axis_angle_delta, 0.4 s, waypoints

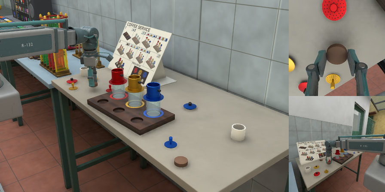R 552 157 46, 0 0 -100, -67 -74 0, 41. Base. Camera -68 -1116 585, 54 74 -41, 81 -59 -2

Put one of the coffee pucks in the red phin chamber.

position: 1.8 -9.6 12.2; gripper: 3.7
base: 0.0 0.0 0.0
